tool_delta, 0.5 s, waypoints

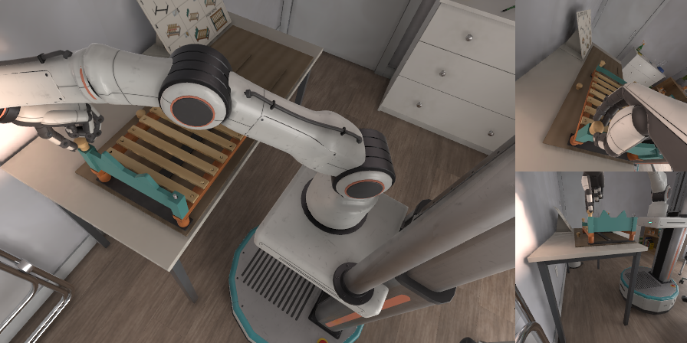R -406 629 476, -1 100 -1, 65 1 76, 21, tips 16 44 175, 35 86 177, 8 87 177, -14 60 80, -31 59 72. Base. Camera 1617, 7 84 54, 100 -8 0

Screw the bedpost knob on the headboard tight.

R501500499500500501507t499496500i500503500m500503500r500499500l501500500 B500500500
